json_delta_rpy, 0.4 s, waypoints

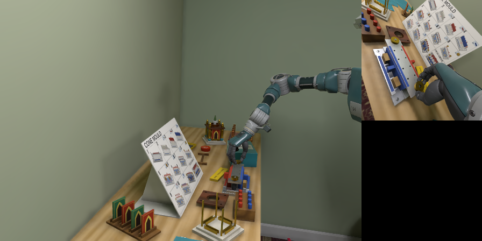R 554 -129 85, 0 0 -100, 95 31 0, 21, tips 13 28 124, 24 64 125, 6 63 125, -10 43 56, -22 42 51. Base. Camera 877 1297 617, -4 -97 -24, -100 3 3

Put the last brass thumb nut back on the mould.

{"arm": {"position": {"x": 0.5, "y": -0.2, "z": -0.2}, "rotation": {"roll": -0.2, "pitch": -0.3, "yaw": -6.7}, "grip": 0.27, "thumb": {"thumb_x": 0.6, "thumb_y": -3.2, "thumb_z": 0.4}, "index": {"index_x": -0.4, "index_y": 2.8, "index_z": 0.4}, "middle": {"middle_x": 0.0, "middle_y": 2.7, "middle_z": 0.3}, "ring": {"ring_x": -0.5, "ring_y": -0.5, "ring_z": 0.1}, "little": {"little_x": 0.4, "little_y": 0.0, "little_z": -0.1}}, "base": {"forward": -0.1, "left": -0.1, "turn_left": 0.0}}
